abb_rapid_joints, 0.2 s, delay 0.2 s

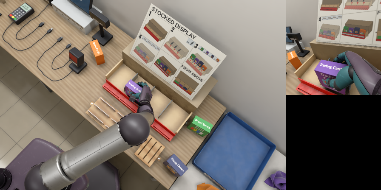R joints 25 68 13 93 -75 -41 71, 614 43 171, 6 69 -72, 99 2 10, 41, tips 15 18 124, 21 74 125, 4 73 125, -12 72 122, -27 71 109. Torso joints 924. Base. Camera 229 -215 1322, 31 17 -94, 61 -79 7
MoveAbsJ [24.9,67.8,12.8,93.0,-75.2,-40.8,71.4], vmax, fine, tool0;
g_MoveTo 40.6;
Set_thumb [14.9,17.7,124.3];
Set_index [21.3,73.7,125.1];
Set_middle [4.3,73.0,125.2];
Set_ring [-12.1,71.9,121.7];
Set_little [-27.3,70.9,109.4];
Set_torso [923.9];
Set_base [0.0,0.0,0.0];

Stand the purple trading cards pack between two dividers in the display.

MoveAbsJ [24.8,69.9,12.6,91.8,-74.5,-41.2,70.1], vmax, fine, tool0;
g_MoveTo 26.0;
Set_thumb [14.6,35.8,120.5];
Set_index [21.1,64.5,123.3];
Set_middle [3.7,68.7,124.1];
Set_ring [-12.7,69.0,120.8];
Set_little [-27.7,69.9,109.3];
Set_base [-0.1,0.1,0.0];
